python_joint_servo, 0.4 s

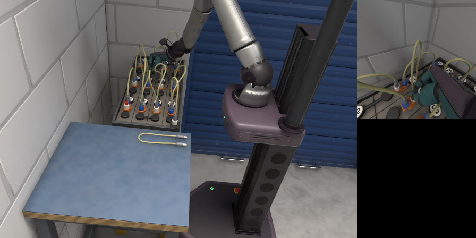R joints 38 43 -14 110 121 33 -94, 485 -321 76, 43 31 -85, 60 -80 0, 0, tips 16 35 125, 16 53 126, 6 43 74, -10 41 66, -21 39 59. Torso joints 716. Base. Camera 344 962 792, -2 -79 -61, -100 -5 9
arm.servo_j([0.668, 0.746, -0.239, 1.926, 2.112, 0.584, -1.639])
arm.gripper.move(0.000)
arm.move_thumb(0.016, 0.035, 0.125)
arm.move_index(0.016, 0.053, 0.126)
arm.move_middle(0.006, 0.043, 0.074)
arm.move_ring(-0.010, 0.041, 0.066)
arm.move_little(-0.021, 0.039, 0.059)
torso.move(0.716)
base.move(0.000, 0.000, 0.000)

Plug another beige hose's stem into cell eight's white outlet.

arm.servo_j([0.676, 0.806, -0.230, 1.923, 2.179, 0.612, -1.716])
arm.move_thumb(0.017, 0.058, 0.117)
arm.move_index(0.020, 0.031, 0.116)
arm.move_middle(0.006, 0.043, 0.069)
arm.move_ring(-0.010, 0.041, 0.060)
arm.move_little(-0.020, 0.040, 0.054)
